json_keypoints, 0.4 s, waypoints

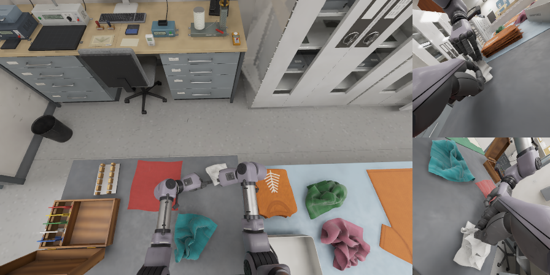R 357 -99 880, 19 9 -98, -24 97 4, 0, tips 15 35 125, 21 50 125, 5 49 125, -12 43 56, -28 40 51. L 344 26 836, 11 -33 -94, -32 88 -35, 0, tips 33 -78 94, 26 -110 121, 5 -40 64, -11 -37 59, -27 -37 55. Base. Camera 220 -2 1737, 41 -1 -91, -3 -100 0
{"right": {"points": [334.2, -109.5, 996.9, 359.7, -108.9, 879.3, 355.0, -89.5, 880.0], "thumb": [14.9, 34.8, 124.8], "index": [20.6, 49.5, 125.4], "middle": [5.0, 48.6, 125.4], "ring": [-11.8, 43.2, 55.8], "little": [-27.7, 40.0, 50.8]}, "left": {"points": [331.0, 66.4, 948.8, 340.7, 35.1, 833.0, 347.0, 17.5, 840.0], "thumb": [32.8, -78.1, 94.2], "index": [26.4, -109.9, 120.9], "middle": [5.0, -40.4, 63.8], "ring": [-11.2, -37.2, 59.0], "little": [-26.9, -36.5, 54.8]}, "base": [0.0, 0.0, 0.000]}

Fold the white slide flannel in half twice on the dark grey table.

{"right": {"points": [334.3, -109.6, 997.0, 359.9, -109.0, 879.3, 355.1, -89.6, 880.1], "thumb": [17.7, 63.3, 113.0], "index": [19.6, 34.4, 119.3], "middle": [5.0, 37.1, 118.2], "ring": [-11.7, 43.2, 55.8], "little": [-27.3, 39.3, 51.3]}, "left": {"points": [330.1, 47.5, 922.1, 340.7, 15.8, 806.5, 346.3, -2.0, 813.6], "thumb": [33.4, -78.8, 94.3], "index": [26.2, -109.7, 120.9], "middle": [5.0, -40.4, 63.7], "ring": [-11.5, -36.8, 59.5], "little": [-26.7, -36.6, 54.7]}, "base": [-0.1, 0.1, 0.000]}
